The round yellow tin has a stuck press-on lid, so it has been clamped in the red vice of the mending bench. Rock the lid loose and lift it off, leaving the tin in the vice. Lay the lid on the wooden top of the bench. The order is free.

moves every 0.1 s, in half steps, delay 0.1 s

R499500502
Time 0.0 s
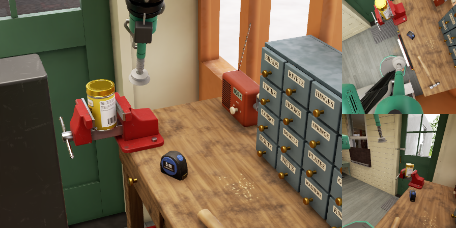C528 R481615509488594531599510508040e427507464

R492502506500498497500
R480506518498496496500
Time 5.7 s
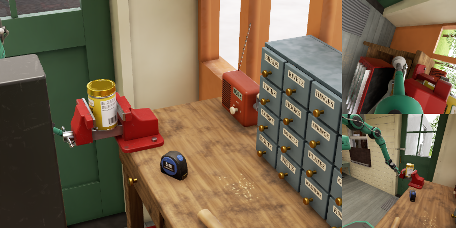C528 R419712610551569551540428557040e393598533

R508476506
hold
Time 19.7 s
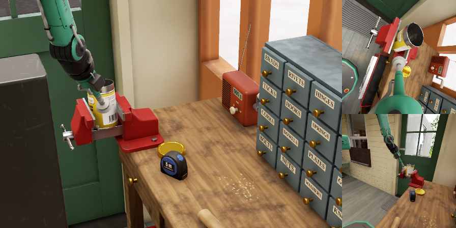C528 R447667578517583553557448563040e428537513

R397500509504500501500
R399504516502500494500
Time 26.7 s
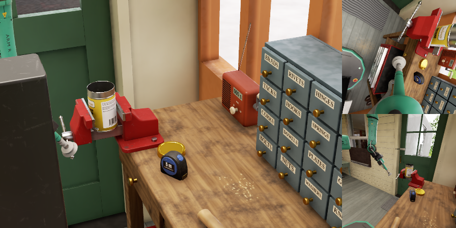C528 R429684552531583546553445564040e407548519

R485468493504498511500
R491484498
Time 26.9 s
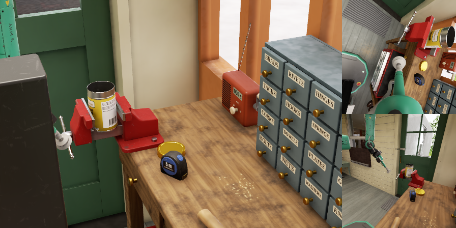C528 R426678550523584549556447564040e410542515

Re502494507
R502500501500498500500
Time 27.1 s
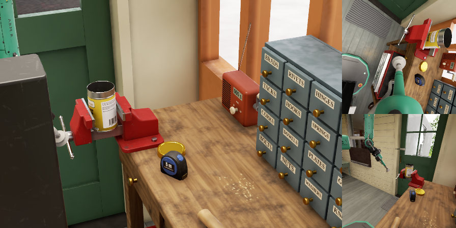C528 R425676550522584550557448564040e410540513

hold
hold
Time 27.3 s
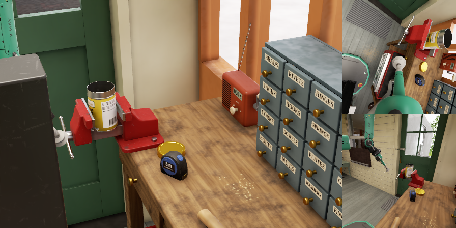C528 R425676550521584550556448564040e410539514

hold
hold
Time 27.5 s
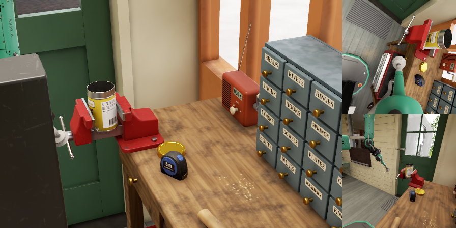C528 R425676550521584550556448564040e410540514

hold
hold
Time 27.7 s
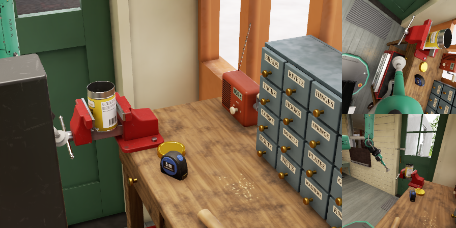C528 R425676550521584550556448564040e410540514

hold
hold
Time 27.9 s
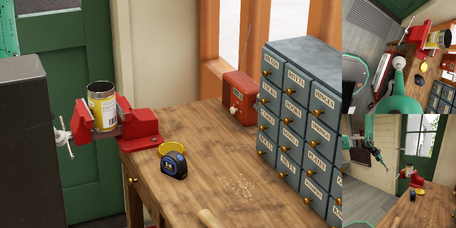C528 R425676550521584550556448564040e410540514

hold
hold
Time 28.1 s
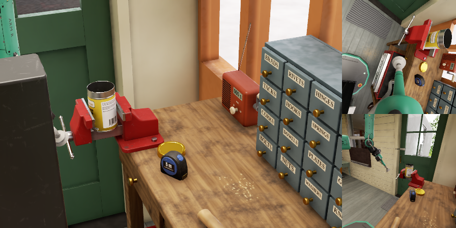C528 R425676550521584550556448564040e410540514

done
